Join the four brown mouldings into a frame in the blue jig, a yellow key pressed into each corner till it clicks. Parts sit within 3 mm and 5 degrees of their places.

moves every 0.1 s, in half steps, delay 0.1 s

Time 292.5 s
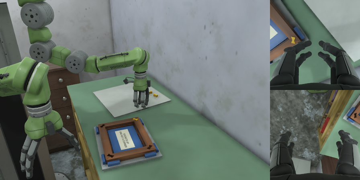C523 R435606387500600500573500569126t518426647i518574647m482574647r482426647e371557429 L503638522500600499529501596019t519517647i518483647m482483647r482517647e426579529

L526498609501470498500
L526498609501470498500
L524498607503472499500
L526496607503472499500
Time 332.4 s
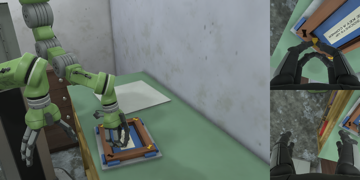C523 R430606398500600500573500569126t518426647i518574647m482574647r482426647e366556441 L479638438515599492548499588001t518507646i518491646m482496645r482505645e419575504

L489510463
L494510481
L496506492
hold
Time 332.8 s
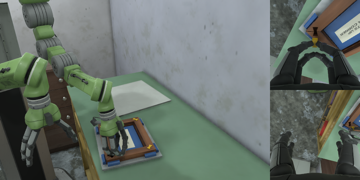C523 R430606398500600500573500569126t518426647i518574647m482574647r482426647e366556441 L477641431515598492550500586001t518507646i518491646m482496645r482505645e420572497

hold
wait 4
L499498504
hold
hold
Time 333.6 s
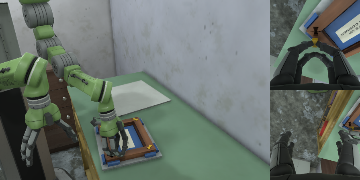C523 R430606398500600500573500569126t518426647i518574647m482574647r482426647e366556441 L478641431515598491550500586001t518507646i518491646m482496645r482505645e420572497

hold
L487502508
L476506515
L473508519
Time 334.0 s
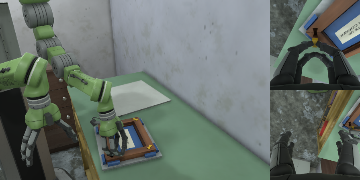C523 R430606398500600500573500569126t518426647i518574647m482574647r482426647e366556441 L476641432515598491550500586001t518507646i518491646m482496645r482505645e419573498

L478506516
L484508510
L492506504
L497506501
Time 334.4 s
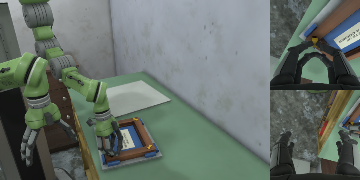C523 R430606399500600500573500569126t518426647i518574647m482574647r482426647e366556441 L472643434516598491550500586001t518507646i518491646m482496645r482505645e416576501

L500506500
L499506502
L497504501
L497504501
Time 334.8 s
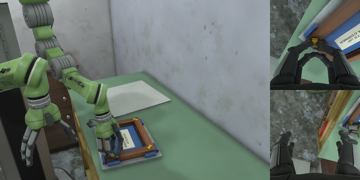C523 R430606398500600500573500569126t518426647i518574647m482574647r482426647e366556440 L473645434515598491550500586001t518507646i518491646m482496645r482505645e416577501

L497502501
hold
hold
Lt500485492i500523488m500521488r500480488
Lt500499500i500501500m500501500r500499500
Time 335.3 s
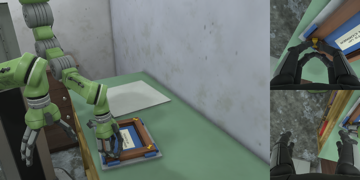C523 R430606399500600500573500569126t518426647i518574647m482574647r482426647e366556440 L473645434515598491550500586001t518508646i518491646m482496645r482505645e416577501

L497500501t500501500i500499500m500499500r500501500
L497498501t500501500i500499500m500499500r500501500
L497498501t500501499i500499499m500499499r500501499
L499494502t500502499i500498499m500498499r500502499
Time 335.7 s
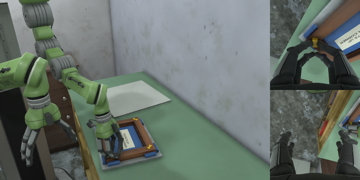C523 R430606398500600500573500569126t518426647i518574647m482574647r482426647e366556440 L472645434515598491550500586006t518511646i518489646m482493646r482508645e416577501

L497488501t500503500i500496500m500497500r500502500
L497484501t500502501i500498501m500500502r500500502
L497488501i500498501m500502502r500499502
L497492501m500504501r500497501
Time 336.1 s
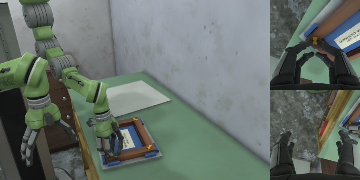C523 R430606399500600500573500569126t518426647i518574647m482574647r482426647e366556441 L473643434515598491550500586012t518513647i518485647m482492647r482509647e416576501

Lm500504500r500495500
L497500501t500488495i500517493m500516492r500485492
L499504502t500497500i500503500m500502499r500497500
L499506502t500497501i500503501r500498500
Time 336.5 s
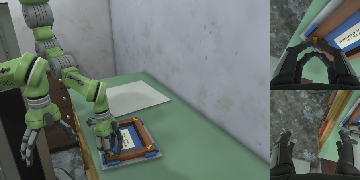C523 R430606398500600500573500569126t518426647i518574647m482574647r482426647e366556441 L472643434515598491550500586000t518507645i518493644m482495647r482506646e416576501

L497508501t500499502i500500502
L497510501t500496500i500503501
L497514501i500504500r500497499
L499516502t500490495i500513493m500516492r500484492
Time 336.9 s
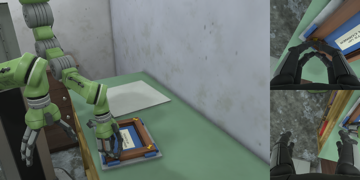C523 R430606399500600500573500569126t518426647i518574647m482574647r482426647e366556441 L473645434515598491550500586000t518506647i518492647m482493647r482507647e416577501

L497524503t500479488i500528482m500531480r500469480
L497530503t500471480i500540470m500542467r500458467
L497532503t500472481i500539471m500541468r500459468
L497534503
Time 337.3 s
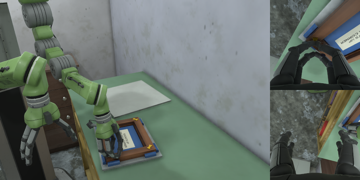C523 R430606399500600500573500569126t518426647i518574647m482574647r482426647e366556440 L473645434516598491550500586000t518505645i518493646m482495646r482504646e416576500

hold
hold
L497522503
L496508505500500500500t500472482i500539472m500540469r500460469
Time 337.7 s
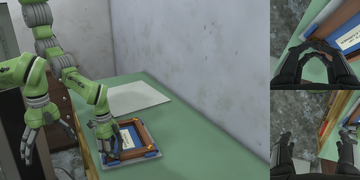C523 R430606399500600500573500569126t518426647i518574647m482574647r482426647e367556440 L473645434515598491550500586000t518505645i518493645m482495646r482504646e417576500

L496496505t500481488i500529481m500530480r500470480
L497482503t500493496i500513494m500512493r500488493
L498464506t500509501i500494501m500492500r500509500
L499448508t500517501i500485501m500484500r500516500
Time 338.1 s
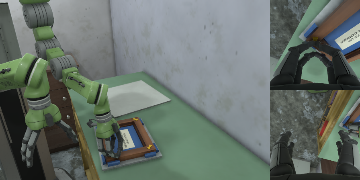C523 R431607398500600500573500569126t518426647i518574647m482574647r482426647e366556440 L473643434515599492551500586000t518505645i518493646m482494646r482505646e416576501

L502440513t500520501i500480501m500480501r500520501
L509434518m500485501
L518430523t500506500i500492500
L520434528
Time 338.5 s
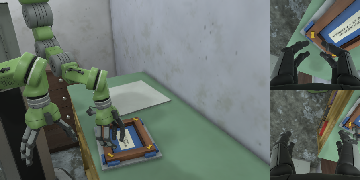C523 R430606399500600500573500569126t518426647i518574647m482574647r482426647e366556440 L475628437515598491550500586035t518526646i518475646m482475647r482525647e416572503

L519446527
L515458526
L510470520
L506480513
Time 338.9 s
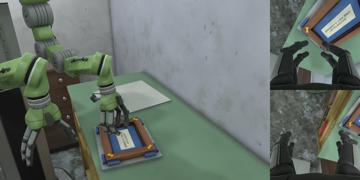C523 R430606399500600500573500569126t518426647i518574647m482574647r482426647e366556440 L478620442515598491551500586036t518526646i518474646m482474647r482526647e417569505

L502490507
hold
hold
hold
L496502501500506500500t500498500i500502500m500503500r500497500
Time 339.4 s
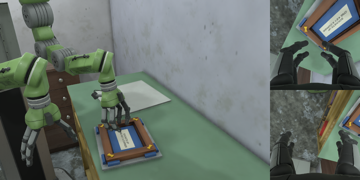C523 R430606398500600500573500569126t518426647i518574647m482574647r482426647e366556440 L479618443515598491551500586036t518526646i518474646m482474647r482526647e418569506

L496506501501514503500t500495500i500505500m500505500r500495500
L494510500501522503500m500505500r500495500
L492512499501528503500t500495500i500505500m500505500r500495500
L490516499503534503500t500495500i500505500m500506500r500495500
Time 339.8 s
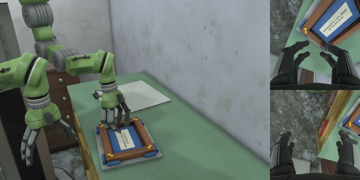C523 R430606399500600500573500569126t518426647i518574647m482574647r482426647e366556441 L479619443513599491558500581029t518522646i518477646m482478647r482522647e419569505

L492516499503536503500t500496500i500505500m500505500r500495500
L490518499503538503500t500496500i500505500m500506500r500495500
L490520499503538503500t500496500i500505500m500506500r500495500
L490522499503538503500t500496500i500505500m500506500r500494500
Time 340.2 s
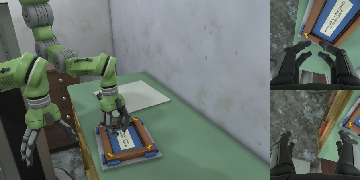C523 R430606399500600500573500569126t518426647i518574647m482574647r482426647e366556441 L477623442508599490577500564018t518517646i518483646m482484647r482516647e419570505

L490522499504538501500t500496500i500505500m500506500r500494500
L490522499504538501500t500496500i500505500m500506500r500494500
L490524499504538501500t500496500i500505500m500506500r500494500
L488526498504538501500t500496500i500505500r500494499
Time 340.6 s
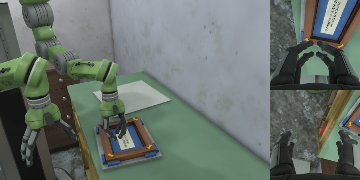C523 R430606399500600500573500569126t518426647i518574647m482574647r482426647e366556441 L475628442504600491592500539007t518511646i518489647m482491647r482510647e420572504

L488524498506538502500t500496500i500505500
L490522499506538502500t500496500i500504500r500497499
L490522499504538499500t500497499i500505498m500508497r500493498
L489522496504538499500t500488494i500519490m500521489r500479490
